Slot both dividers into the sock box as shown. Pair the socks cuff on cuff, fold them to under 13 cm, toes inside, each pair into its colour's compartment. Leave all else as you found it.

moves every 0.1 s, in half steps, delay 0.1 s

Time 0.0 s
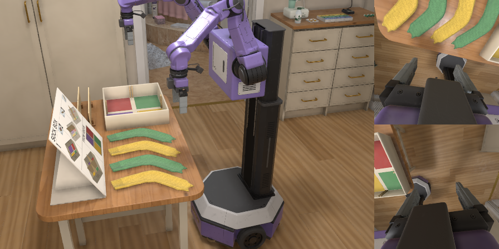C529 R416670791500600500473500596094e492600758 L488679607500600500473500596094e541593664

hold
B500500502
B500500508
B500500517
B500500526
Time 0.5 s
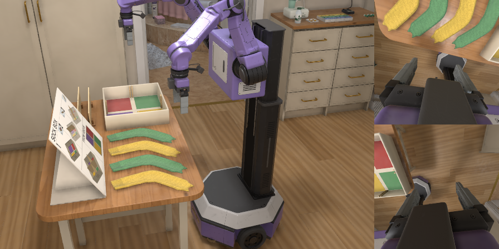C529 R414670788500600500470500596094e491600757 L491679606500600500470500596094e542593664

R500498496 L502500498 B500500534
L502500498 B500500542
L502500498 B500500549
R500500498 B500500555
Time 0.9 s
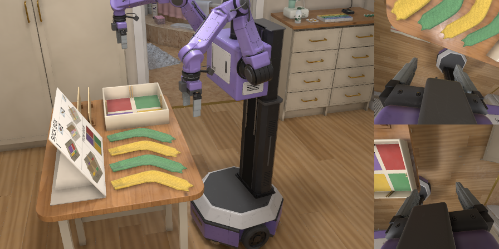C529 R407670772500600500461500592094e487600751 L502679598500600500461500592094e546593662

B500500561
R500500498 B500500566
L502500500 B500500571
B500500576
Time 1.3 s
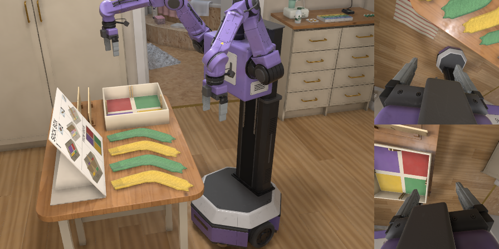C529 R398670737500600500442500582094e481600731 L528679587500600500442500582094e559593659

R502500498 L502500500 B500500579
B500500581
L502500500 B500500583
R500498500 B500500584
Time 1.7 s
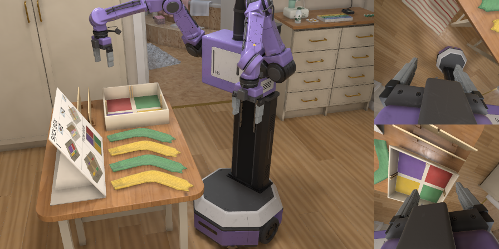C529 R397670696500600500424500565094e479600710 L560679582500600500424500565094e572593659

R500498500 B500500584
B500500582
B500500581
B500500578
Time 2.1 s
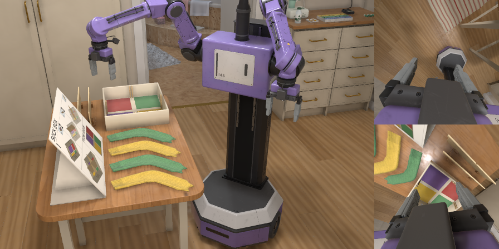C529 R407670655500600500411500545094e482600689 L592679585500600500411500545094e585593663

B500500574
B500500569
B500500565
B500500559
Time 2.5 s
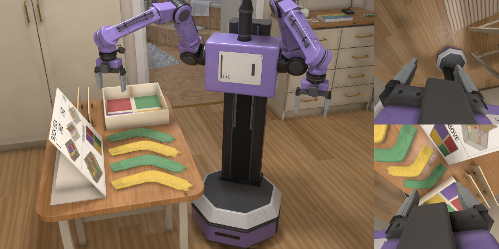C529 R421670626500600500404500527094e487600676 L616679592500600500404500527094e593593667

R498500502 B500500552
B500500545
L498500500 B500500538
R498500502 B500500530
